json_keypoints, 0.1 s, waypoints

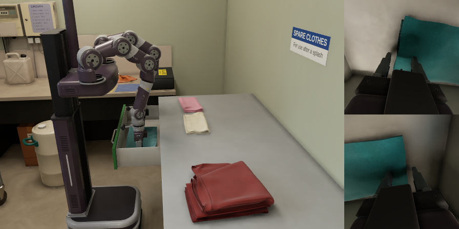R 261 -99 689, 0 0 -100, 0 -100 0, 56. L 258 221 688, -1 0 -100, 0 -100 0, 56. Base. Camera 402 -1639 1534, 3 92 -38, 100 -4 -2
{"right": {"points": [261.8, -98.8, 808.8, 261.3, -61.0, 688.7, 261.3, -137.4, 688.9]}, "left": {"points": [259.1, 221.1, 807.6, 257.8, 183.0, 687.7, 257.9, 258.9, 687.6]}, "base": [0.0, 0.0, 0.000]}

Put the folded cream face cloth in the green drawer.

{"right": {"points": [261.5, -119.8, 811.4, 261.0, -81.5, 691.4, 260.9, -157.9, 691.4]}, "left": {"points": [259.0, 241.1, 810.0, 258.4, 203.1, 690.0, 258.2, 278.9, 689.9]}, "base": [-0.8, 0.2, -0.001]}
